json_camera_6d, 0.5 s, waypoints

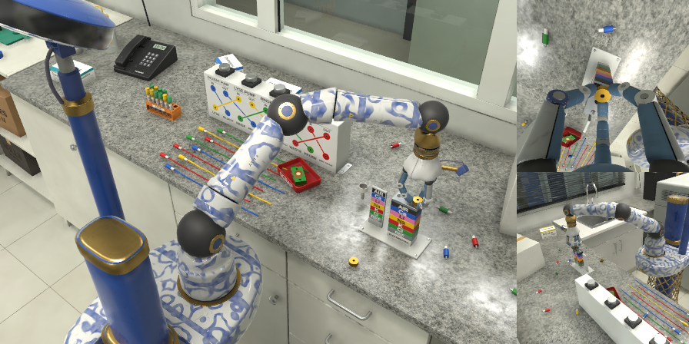R 406 69 1416, 5 77 64, -76 45 -47, 21, tips 0 -19 147, 16 9 147, -16 9 146. Base. Camera 2036, -5 -77 -64
{"arm": {"position": [0.406, 0.069, 1.416], "rotation": [0.648, 0.458, -0.609, -0.760, 0.446, -0.473], "gripper": 0.021, "thumb": [0.000, -0.019, 0.147], "index": [0.016, 0.009, 0.147], "middle": [-0.016, 0.009, 0.146]}, "base": [0.000, 0.000, 0.000]}

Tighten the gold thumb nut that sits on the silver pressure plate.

{"arm": {"position": [0.405, 0.069, 1.418], "rotation": [0.989, 0.046, -0.142, -0.138, 0.641, -0.755], "gripper": 0.029, "thumb": [0.000, -0.023, 0.147], "index": [0.020, 0.012, 0.146], "middle": [-0.020, 0.011, 0.146]}, "base": [0.000, 0.000, 0.000]}
